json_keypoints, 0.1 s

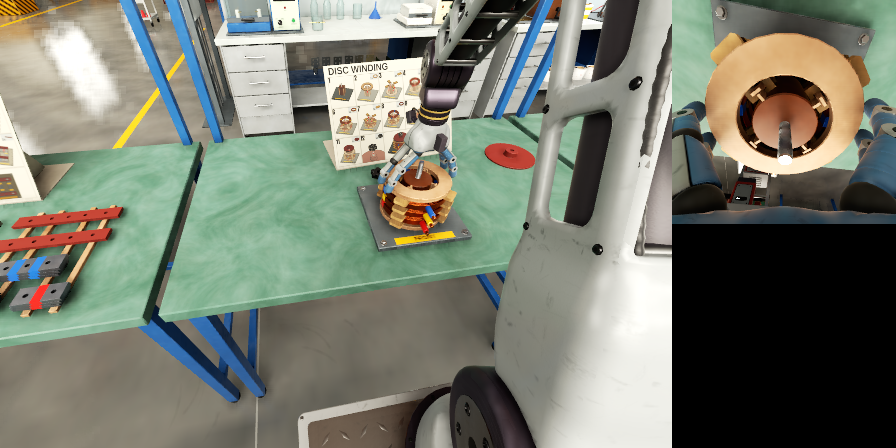R 801 -113 965, 0 0 -100, 17 -98 0, 126, tips 19 -86 139, 18 88 138, -18 87 138, -18 -87 138. Base. Camera 294 176 1374, 68 -12 -72, -17 -99 0
{"arm": {"points": [801.4, -113.4, 1085.4, 788.7, -41.5, 965.3, 814.0, -185.4, 965.4], "thumb": [18.9, -86.2, 139.1], "index": [18.4, 87.8, 137.6], "middle": [-18.4, 87.4, 138.0], "ring": [-18.4, -86.5, 138.5]}, "base": [0.0, 0.0, 0.000]}

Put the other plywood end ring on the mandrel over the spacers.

{"arm": {"points": [801.4, -113.4, 1087.4, 788.6, -41.5, 967.4, 814.0, -185.3, 967.4], "thumb": [18.9, -93.2, 133.1], "index": [18.4, 94.8, 132.6], "middle": [-18.4, 94.4, 133.0], "ring": [-18.4, -94.5, 133.5]}, "base": [0.0, -0.2, 0.000]}
